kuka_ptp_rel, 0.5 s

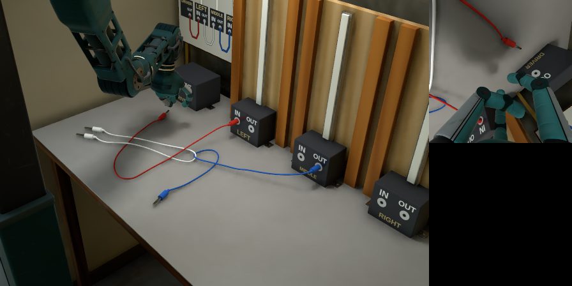R joints -29 21 77 3 -110 10, 483 223 903, 43 18 -89, 84 29 46, 34, tips 0 30 106, 20 12 152, -20 12 152. Torso joints 814. Base. Camera -310 -824 1638, 56 61 -56, 74 -67 1

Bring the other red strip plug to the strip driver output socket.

PTP_REL {A1 -7.83, A2 3.04, A3 -9.30, A4 -0.93, A5 7.65, A6 2.64}
GRIP(34.2)
